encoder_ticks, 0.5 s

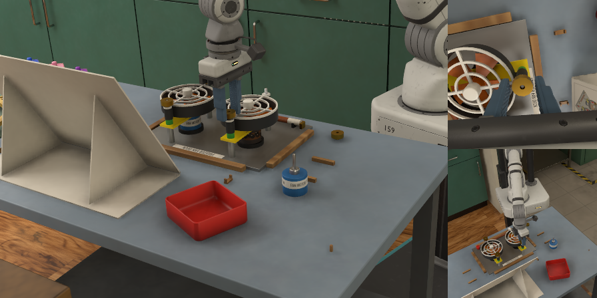R joints 14 26 95 0 58 67, 589 -136 111, 1 0 -100, 99 14 1, 34. Torso joints 433. Base. Camera 1481 894 699, -58 -68 -44, -74 67 -7
2212,2344,3134,2049,2709,2815,34,433,0,0,2048

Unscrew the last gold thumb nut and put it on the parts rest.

2212,2342,3137,2050,2707,3542,34,433,0,0,2048
